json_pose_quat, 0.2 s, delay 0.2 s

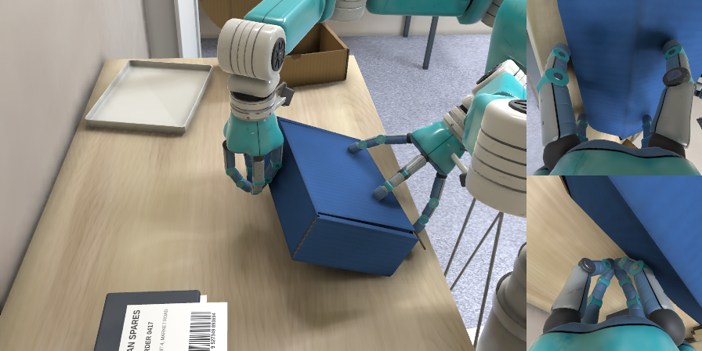R 566 -66 71, 0 -1 -100, 1 100 -1, 2, tips 0 -8 122, 7 0 123, 0 8 123, -7 0 123. L 367 -31 54, 72 -4 -70, 52 69 50, 126, tips 0 79 120, 74 0 122, 0 -74 122, -77 0 121. Base. Camera 698 552 573, -18 -77 -61, -97 23 0
{"right": {"position": [0.566, -0.066, 0.071], "rotation": [0.002, -0.006, -1.000, 0.005], "gripper": 0.002, "thumb": [0.000, -0.008, 0.122], "index": [0.007, 0.000, 0.123], "middle": [0.000, 0.008, 0.123], "ring": [-0.007, 0.000, 0.123]}, "left": {"position": [0.367, -0.031, 0.054], "rotation": [0.364, 0.367, 0.845, 0.136], "gripper": 0.126, "thumb": [0.000, 0.079, 0.120], "index": [0.074, 0.000, 0.122], "middle": [0.000, -0.074, 0.122], "ring": [-0.077, 0.000, 0.121]}, "base": [0.000, 0.000, 0.000]}

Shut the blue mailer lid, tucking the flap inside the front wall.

{"right": {"position": [0.566, -0.066, 0.070], "rotation": [0.000, -0.005, -1.000, 0.005], "gripper": 0.000, "thumb": [0.000, -0.004, 0.120], "index": [0.002, 0.000, 0.121], "middle": [0.000, 0.002, 0.120], "ring": [-0.001, 0.000, 0.120]}, "left": {"position": [0.369, -0.030, 0.050], "rotation": [0.357, 0.368, 0.848, 0.138], "gripper": 0.125, "thumb": [0.000, 0.071, 0.123], "index": [0.069, 0.000, 0.123], "middle": [0.000, -0.067, 0.123], "ring": [-0.070, 0.000, 0.124]}}
